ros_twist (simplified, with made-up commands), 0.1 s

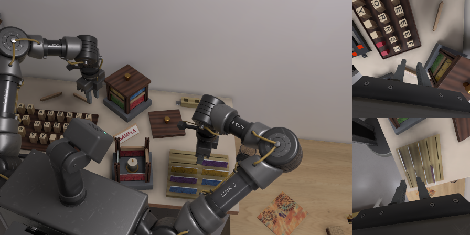R 438 -246 201, 0 1 -100, 97 24 0, 28. L 561 247 158, 0 0 -100, 97 -23 0, 28. Base. Camera -323 -337 1266, 63 16 -76, 35 -93 10

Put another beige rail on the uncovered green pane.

right_twist: {linear: {x: 0.000, y: 0.000, z: 0.000}, angular: {x: 0.00, y: 0.00, z: 0.00}}
right_gripper: {position: 0.028}
left_twist: {linear: {x: 0.030, y: 0.160, z: -0.071}, angular: {x: 0.06, y: 0.05, z: 0.72}}
left_gripper: {position: 0.028}
cmd_vel: {linear: {x: 0.000, y: 0.000}, angular: {z: 0.00}}
